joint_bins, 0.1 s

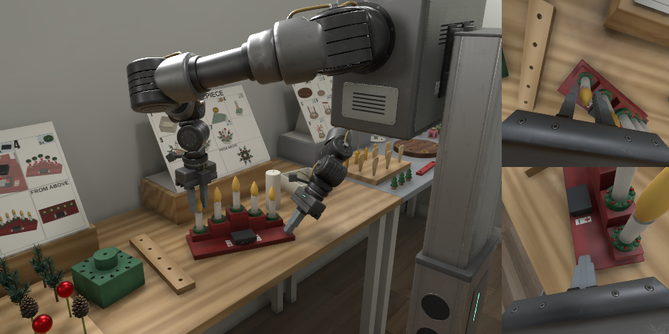R joints 53 12 -125 103 2 -48 74, 326 55 812, 29 55 -78, 88 -48 0, 0. L joints 76 30 -105 90 -68 -12 -33, 507 239 900, 0 0 -100, -4 -100 0, 29. Torso joints 880. Base. Camera -339 942 1432, 63 -69 -36, -74 -67 -2

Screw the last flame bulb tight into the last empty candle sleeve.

128 128 128 128 128 128 128 0 124 129 136 127 123 126 171 67 128 128 128 128
